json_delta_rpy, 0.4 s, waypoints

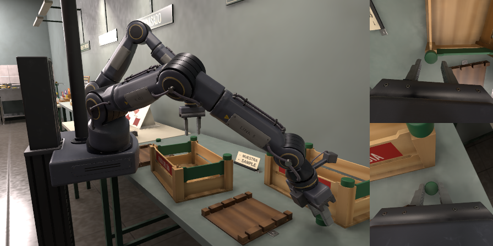R 546 -633 42, 50 -5 -86, -11 -99 0, 31. L 440 -15 153, 0 0 -100, -100 10 0, 45. Base. Camera -15 -1089 433, 36 91 -20, 93 -37 -3

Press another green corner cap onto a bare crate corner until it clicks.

{"right": {"position": {"x": -90.5, "y": 98.3, "z": 106.3}, "rotation": {"roll": -0.2, "pitch": -0.2, "yaw": 24.0}, "grip": 0.00}, "left": {"position": {"x": -10.0, "y": 120.9, "z": 18.8}, "rotation": {"roll": 0.4, "pitch": 0.1, "yaw": -0.9}, "grip": 0.48}, "base": {"forward": 0.1, "left": -0.1, "turn_left": 0.0}}
